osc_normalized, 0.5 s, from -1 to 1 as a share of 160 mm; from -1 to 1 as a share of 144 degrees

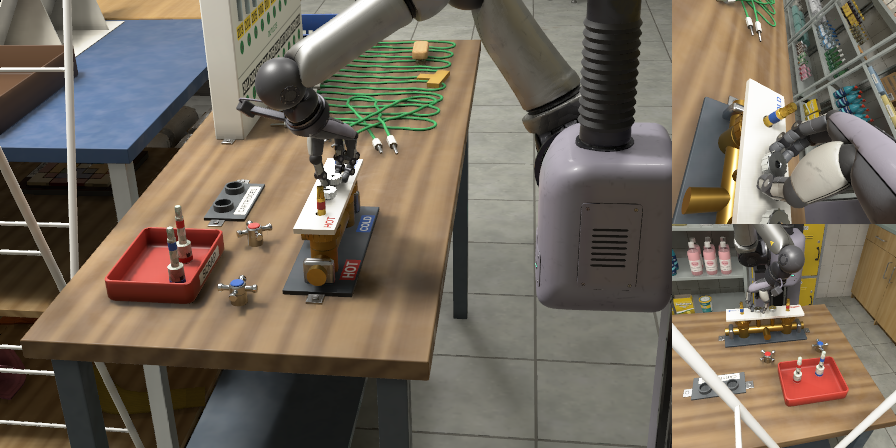R 424 -171 910, 0 0 -100, -58 -81 0, 21, tips 12 22 104, 20 56 105, 5 56 105, -8 36 47. Base. Camera 168 1147 1495, 17 -88 -44, -99 -16 -6

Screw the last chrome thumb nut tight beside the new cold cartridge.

[-0.006, 0.006, -0.001, 0.001, 0.001, 0.432, 0.21, -0.001, -0.030, 0.002, 0.000, 0.029, 0.000, 0.000, 0.035, 0.002, 0.000, -0.009, 0.032, 0.000, 0.000, 0.000]
